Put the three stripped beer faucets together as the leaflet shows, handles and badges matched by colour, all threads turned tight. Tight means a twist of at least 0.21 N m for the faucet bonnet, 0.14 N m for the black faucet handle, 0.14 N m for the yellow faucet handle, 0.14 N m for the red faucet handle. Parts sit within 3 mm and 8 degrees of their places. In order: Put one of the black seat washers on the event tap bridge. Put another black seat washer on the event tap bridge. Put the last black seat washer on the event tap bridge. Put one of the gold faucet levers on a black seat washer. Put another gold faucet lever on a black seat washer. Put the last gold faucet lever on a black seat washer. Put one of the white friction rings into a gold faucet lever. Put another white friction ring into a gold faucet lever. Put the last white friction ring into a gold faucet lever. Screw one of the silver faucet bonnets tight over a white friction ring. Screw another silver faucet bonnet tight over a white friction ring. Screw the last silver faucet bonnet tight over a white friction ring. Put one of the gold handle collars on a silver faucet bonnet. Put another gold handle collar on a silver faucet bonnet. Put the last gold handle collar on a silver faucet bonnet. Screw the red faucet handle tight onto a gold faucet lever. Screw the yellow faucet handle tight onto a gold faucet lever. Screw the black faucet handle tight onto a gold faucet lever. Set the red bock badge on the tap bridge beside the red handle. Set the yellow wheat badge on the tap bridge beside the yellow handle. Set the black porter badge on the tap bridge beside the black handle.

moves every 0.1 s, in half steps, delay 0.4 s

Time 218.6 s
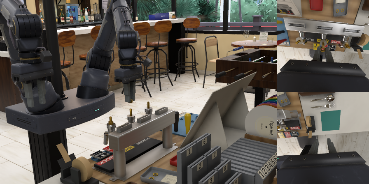C514 R424566492500600500437500423030e385485557 L492586557500600501437500422016e482496628

hold
L500500506
L502500507
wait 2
L500498503
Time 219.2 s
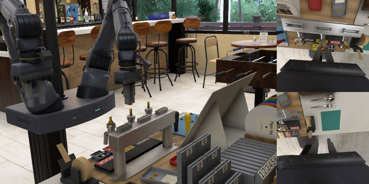C514 R424566493500600500437500423030e385485557 L492587557500600500437500422016e482496628

hold
L500504503
L500516503
L502526504
L500534503
L500534503
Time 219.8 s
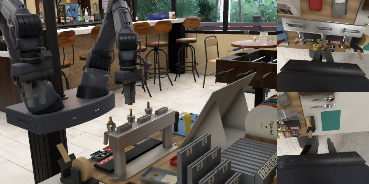C514 R424566493500600500437500423030e385485557 L492587557500600500437500422016e482496628

L499532504
L499524504
L500514503
L500506503
